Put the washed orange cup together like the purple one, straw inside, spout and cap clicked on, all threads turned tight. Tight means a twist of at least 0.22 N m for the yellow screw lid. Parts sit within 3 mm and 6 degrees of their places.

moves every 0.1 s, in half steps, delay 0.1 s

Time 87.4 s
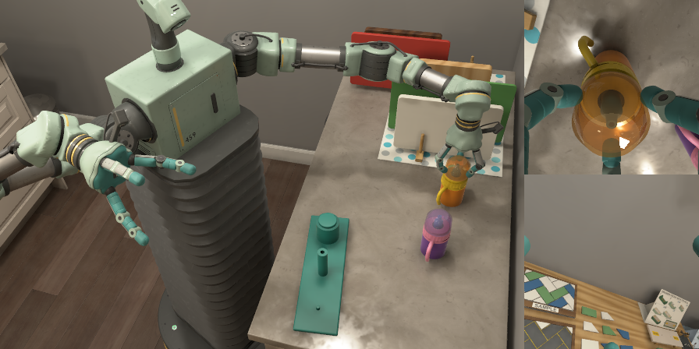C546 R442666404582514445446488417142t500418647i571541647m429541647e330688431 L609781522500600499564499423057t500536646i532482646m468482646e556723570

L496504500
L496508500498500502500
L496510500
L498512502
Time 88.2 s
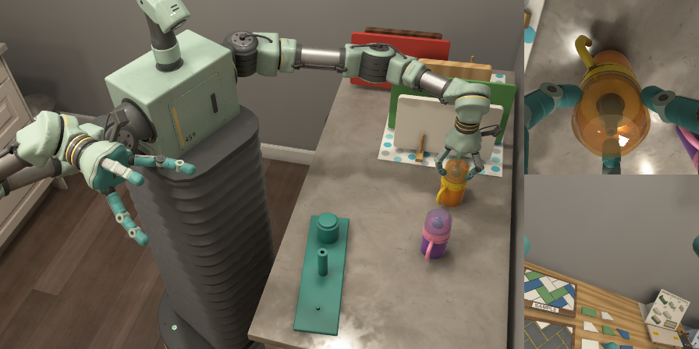C546 R442666404582514445446488417142t500418647i571541647m429541647e330688431 L609784522500600499564499423057t500536646i532482646m468482646e556725570

L498498502
hold
hold
hold
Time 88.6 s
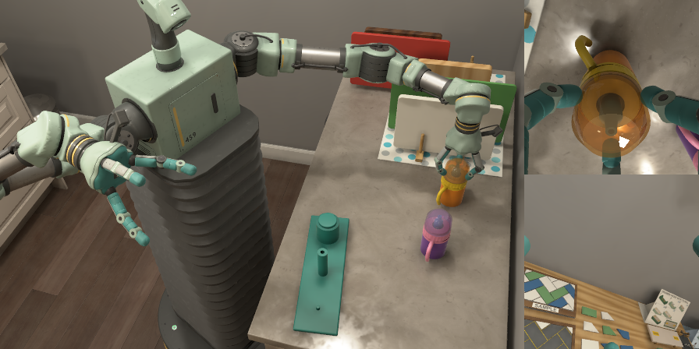C546 R442666404582514445446488417142t500418647i571541647m429541647e330688431 L609784522499600499564499423057t500536646i532482646m468482646e556725570

L496500502
L498506502
L498512502
L498516502
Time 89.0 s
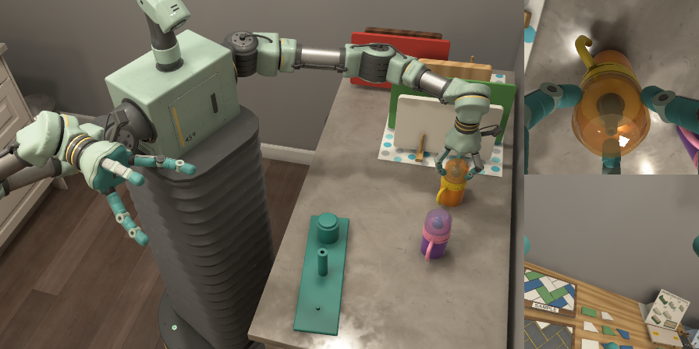C546 R442666404582514445446488417142t500418647i571541647m429541647e330688431 L609784522500600499564499423057t500536646i532482646m468481646e556725570

L498522502
L498526502
L498528502
L498528502i478512493
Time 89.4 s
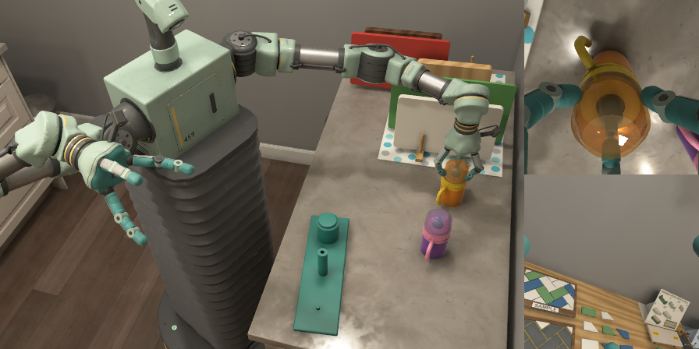C546 R441666404582514445446488417142t500418647i571541647m429541647e330688431 L608784522500600498564499423057t500536646i533482646m469481645e556725570

L498530504
hold
hold
L498508502
L500492500
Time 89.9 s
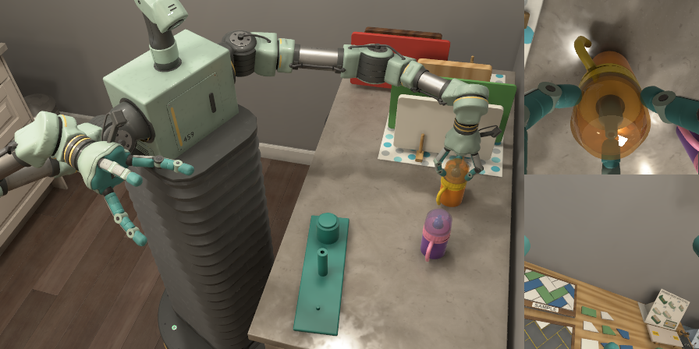C546 R441666404582514445446488417142t500418647i571541647m429541647e330688431 L608784522501600498564498423057t500536646i533482646m469481645e556725569

L500488500
hold
hold
hold
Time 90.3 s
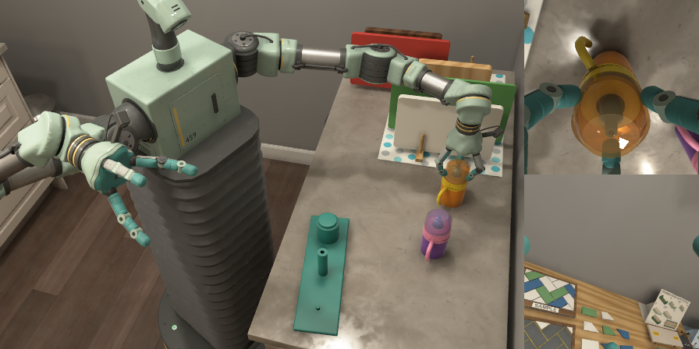C546 R443666403582514445446488417142t500418647i571541647m429541647e330688431 L609784521499600499564500423057t500536646i533482646m468481646e556724569

hold
hold
hold
L500498500500478500500
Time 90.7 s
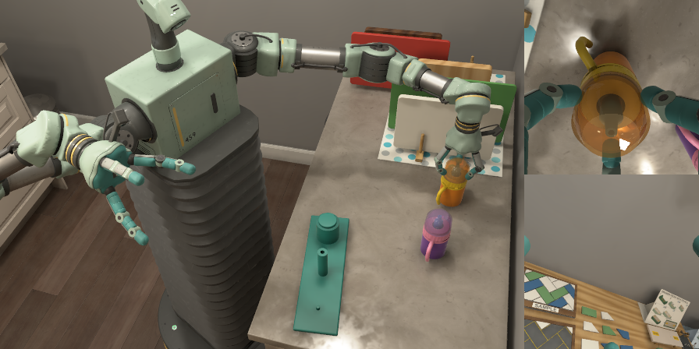C546 R442666404582514445446488417142t500418647i571541647m429541647e330688431 L608783521499600499564499423057t500536646i532482646m468481646e556724570

L500498502500454500500
L498496502500436500500
L496496502500434500500
L496496502500450498500
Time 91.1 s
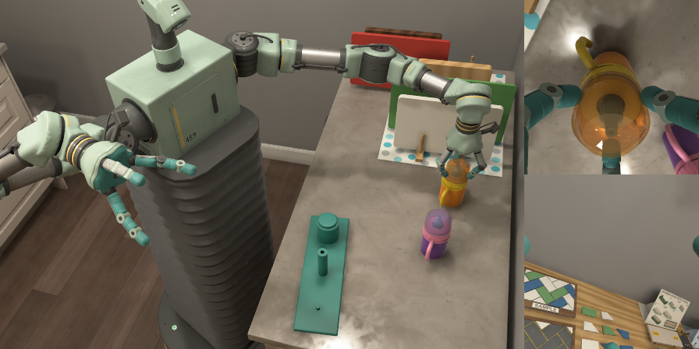C546 R442666404582514445446488417142t500418647i571541647m429541647e330688431 L609783521499600499579500439057t500536646i532482646m468481646e556725569

L496500504500468498500t500488497i484510495m515508496
L496500502500484498500t500496499i494503499m505503499
L498502502500494498500t500501500i501500500m499500500
Lt500502500i502499500m498499500
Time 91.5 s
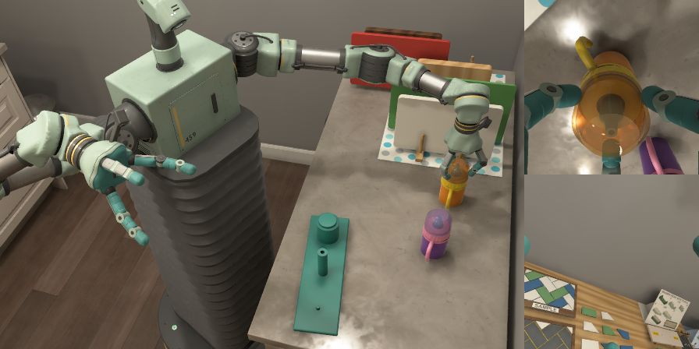C546 R442666404582514445446488417142t500418647i571541647m429541647e330688431 L609784522501600499592499460058t500537646i533482646m468481646e556726570

Lt500503500i503498500m498499500
Lt500504500i503498500m497498500
L496494502t500505500i504498500m496497500
L496476502i503498500
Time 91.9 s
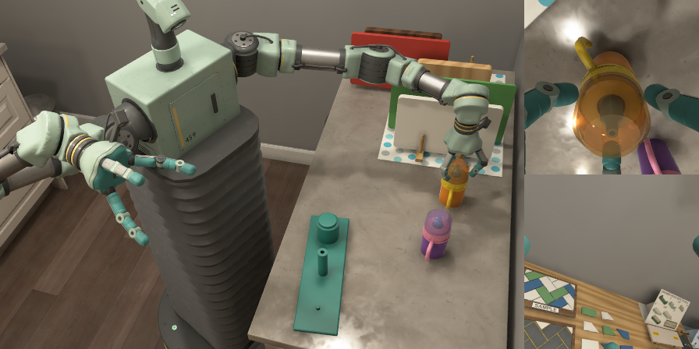C546 R442666404582514445446488417142t500418647i571541647m429541647e330688431 L609784521501600499592498460065t500540646i536480647m465480646e556726570

L496454502
L496432504500498496500
L495420507497498492500
L488412515494494481500m500500501
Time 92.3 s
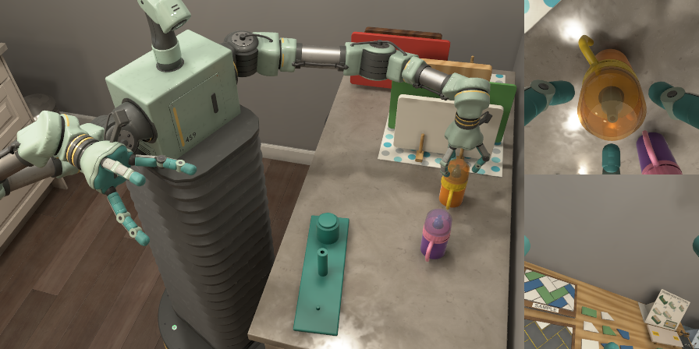C546 R442666404582514445446488417142t500418647i571541647m429541647e330688431 L609778521502600499592498461072t500544646i538478646m462478646e557723572

L480410524489494469500
L472412539485492455500e488500614
L465420548482492448500
L453426565484490449500
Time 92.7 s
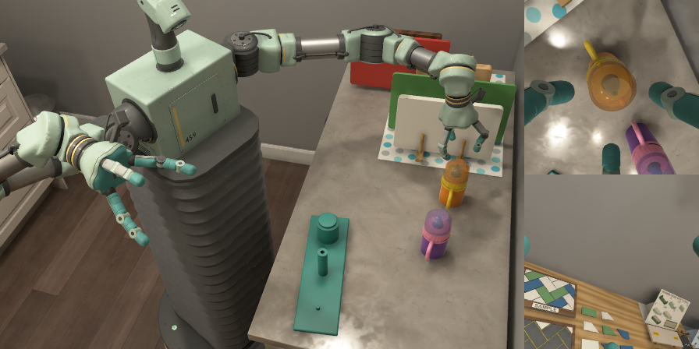C546 R442666403582514445446488417142t500418647i571541647m429541647e330688431 L607762525519598494591480465072t500544646i539478646m462477647e556719586

L441428583487488455500
L431436602493488471500
L424450613501488488500
L421470621506486501500
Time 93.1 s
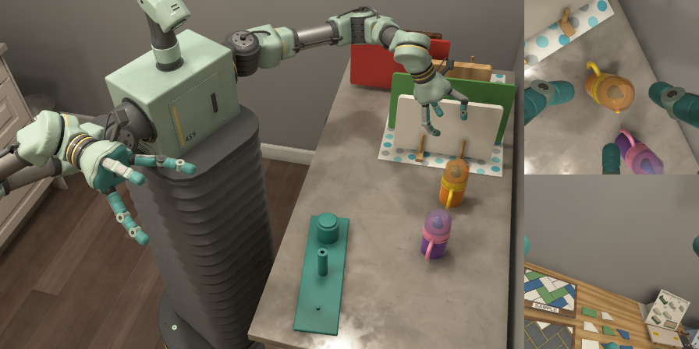C546 R442666404582514445446488417142t500418647i571541647m429541647e330688431 L598750538547588488584452474072t500544646i539478646m462478647e550718610

L419488623511484507500
L420508619511484509500
L427524610509486507500
L441534591505490506500
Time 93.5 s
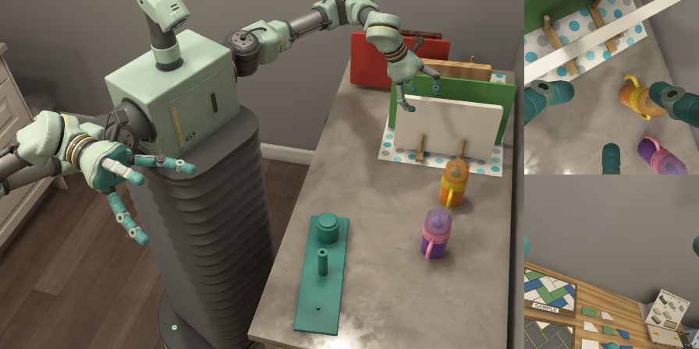C546 R442666404582514445446488417142t500418647i571541647m429541647e330688431 L584746560547588496586454479072t500544646i539478646m462478647e539712628

L457536567500492504500
L474526539
L488514515
hold
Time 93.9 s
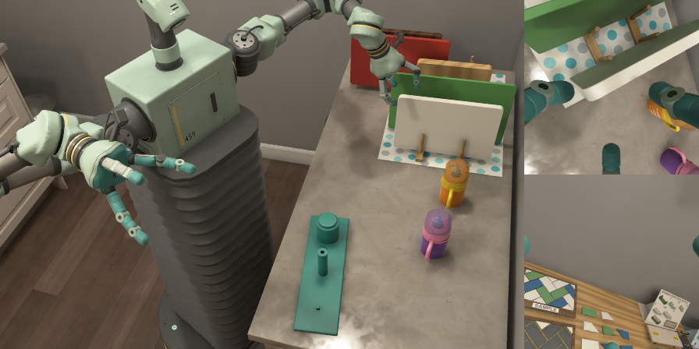C546 R442666404582514445446488417142t500418647i571541647m429541647e330688431 L576753574545589500588456484072t500544646i539478646m462478647e529708640

L498500500
hold
hold
hold
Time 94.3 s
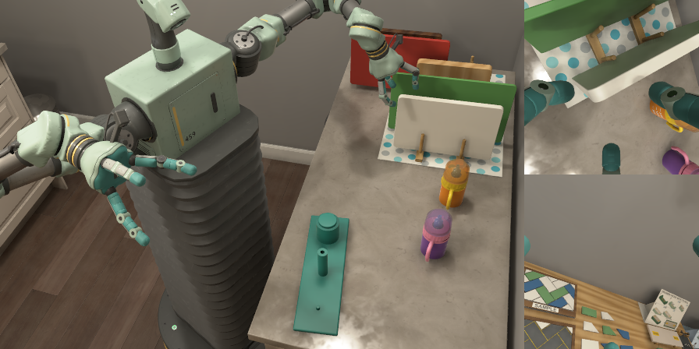C546 R442666403582514445446488417142t500418647i571541647m429541647e330688431 L576753574544590500588456484072t500544646i539478646m462478647e528708640

hold
hold
hold
hold
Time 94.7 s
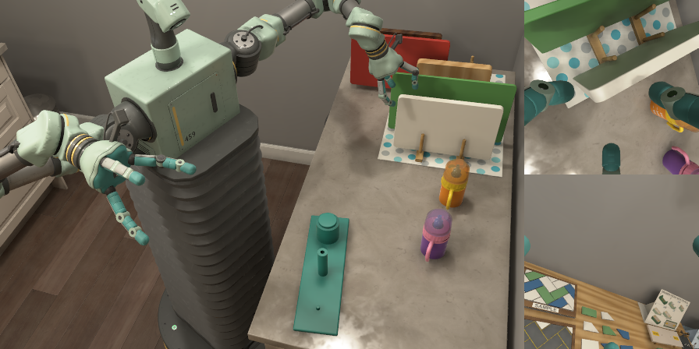C546 R442666404582514445446488417142t500418647i571541647m429541647e330688431 L576753574544590500588456484072t500544646i539478646m462478647e528708641

hold
hold
hold
hold
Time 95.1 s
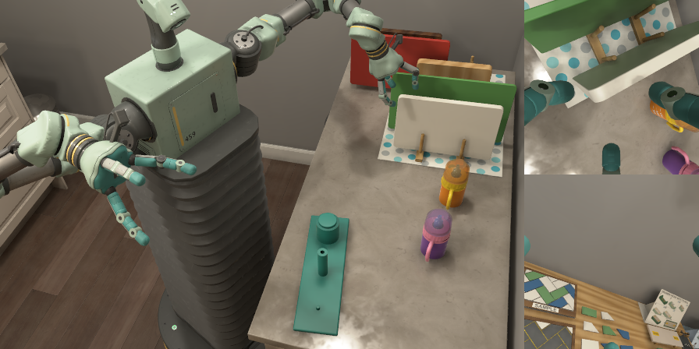C546 R442666404582514445446488417142t500418647i571541647m429541647e330688431 L576753574544590500588456484072t500544646i539478646m462478647e528708640

hold
hold
hold
hold
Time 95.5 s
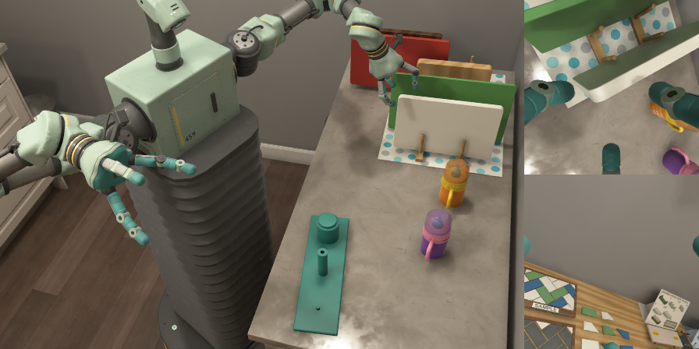C546 R442666404582514445446488417142t500418647i571541647m429541647e330688431 L576753574544590500588456484072t500544646i539478646m462478647e528708640

done
